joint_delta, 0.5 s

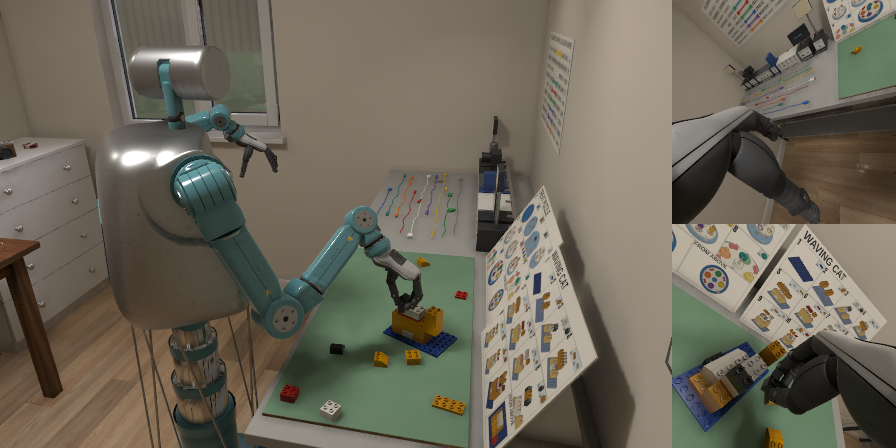R joints 19 9 -8 114 -22 -108 50, 458 -309 132, -1 0 -100, 60 -80 0, 10, tips 14 34 124, 24 57 126, 6 59 125. L joints -52 69 67 130 73 -69 22, 350 446 276, 0 0 -100, -100 0 0, 96, tips 15 12 123, 21 -106 124, 4 -106 125. Torso joints 383. Base. Camera -121 -1202 781, 38 84 -39, 90 -43 -3

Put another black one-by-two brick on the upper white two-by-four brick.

R600453506341425493596490t503526490i497485494m499489494 L500500501500501500499500 B500500500
